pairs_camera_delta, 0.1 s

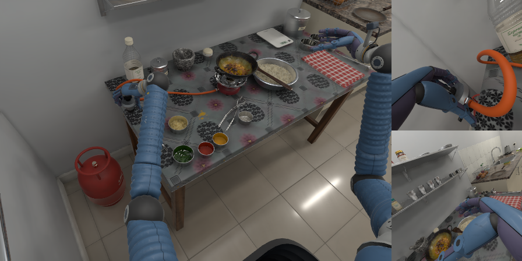R 441 -324 860, -81 -19 56, 54 -62 57, 116, tips 15 -27 139, 23 111 142, 6 111 142, -11 112 137. L -295 -122 1083, -29 51 81, 93 35 12, 72, tips 14 3 144, 23 -83 142, 6 -84 143, -11 -80 138. Camera 1633, 5 -63 -77

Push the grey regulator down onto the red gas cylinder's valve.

R: position x=+1 y=+0 z=+0 rotation rx=+0.1 ry=+0.0 rz=+0.0 | L: position x=-5 y=+2 z=-6 rotation rx=+0.2 ry=-1.2 rz=-0.3 grip=-15 thumb thumb_x=+1 thumb_y=-33 thumb_z=+3 index index_x=-2 index_y=+25 index_z=-5 middle middle_x=+0 middle_y=+16 middle_z=-4 ring ring_x=+0 ring_y=+6 ring_z=-1
